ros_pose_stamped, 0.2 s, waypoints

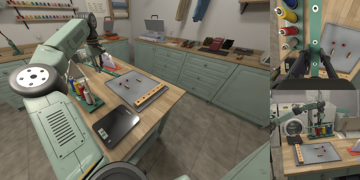R 821 -42 1086, 0 0 -100, 53 -85 0, 25. Base. Head -24 40. Camera 234 -34 1355, 70 -31 -64, -40 -91 0
pose: {position: {x: 0.8207, y: -0.0425, z: 1.0860}, orientation: {x: 0.961, y: 0.278, z: -0.001, w: 0.000}}
gripper: {position: 0.0246}
base: {forward: 0.0000, left: 0.0000, turn_left: 0.000}
head: {pan: -0.416, tilt: 0.697}

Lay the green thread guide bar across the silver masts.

pose: {position: {x: 0.8189, y: 0.0127, z: 1.1215}, orientation: {x: 0.971, y: 0.238, z: -0.001, w: -0.002}}
gripper: {position: 0.0000}
base: {forward: 0.0001, left: 0.0000, turn_left: 0.000}
head: {pan: -0.414, tilt: 0.696}
